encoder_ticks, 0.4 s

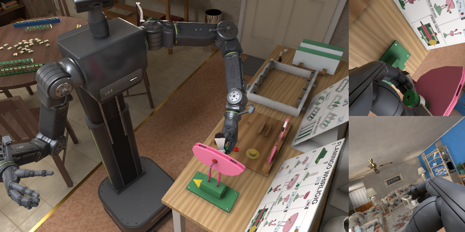R joints -15 14 66 131 -86 67 -156, 345 -409 385, 67 70 -24, 73 -58 35, 81, tips 13 -10 103, 18 89 104, 3 90 105, -11 90 102, -24 88 86. L joints 82 59 -111 100 141 -20 88, 533 140 219, 22 -97 0, -28 -6 96, 33, tips 12 -17 105, 20 -62 106, 5 -62 106, -8 -34 55, -18 -33 50. Torso joints 827. Base. Camera 868 -387 981, -54 47 -70, 69 73 -4
1880,2211,2802,3541,1075,2805,277,81,13,-10,103,18,89,104,3,90,105,-11,90,102,-24,88,86,2985,2722,781,3186,3647,1822,3052,33,12,-17,105,20,-62,106,5,-62,106,-8,-34,55,-18,-33,50,827,0,0,2048

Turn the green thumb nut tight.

1880,2212,2802,3541,1075,2806,277,81,13,-10,103,18,89,104,3,90,105,-11,90,102,-24,88,86,2983,2722,782,3184,3648,1821,3050,5,12,-26,105,20,-51,106,5,-51,106,-8,-34,55,-18,-33,49,827,0,0,2048
